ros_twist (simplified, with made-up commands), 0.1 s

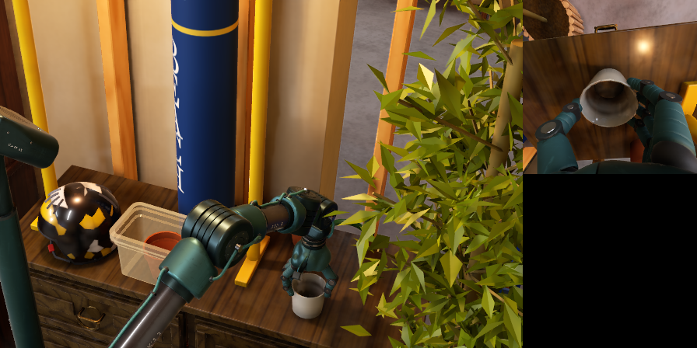R 551 491 80, 0 0 -100, -87 49 0, 78, tips 0 -50 144, 35 32 146, 12 47 147, -12 44 147, -35 32 146. Camera 242 -829 1437, 11 79 -60, 99 -10 4

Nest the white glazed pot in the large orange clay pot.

twist: {linear: {x: 0.000, y: 0.000, z: 0.039}, angular: {x: 0.00, y: 0.00, z: 0.00}}
gripper: {position: 0.063}
thumb: {thumb_x: 0.000, thumb_y: 0.000, thumb_z: 0.000}
index: {index_x: 0.000, index_y: 0.000, index_z: 0.000}
middle: {middle_x: 0.000, middle_y: 0.000, middle_z: 0.000}
ring: {ring_x: 0.000, ring_y: 0.000, ring_z: 0.000}
little: {little_x: 0.000, little_y: 0.000, little_z: 0.000}
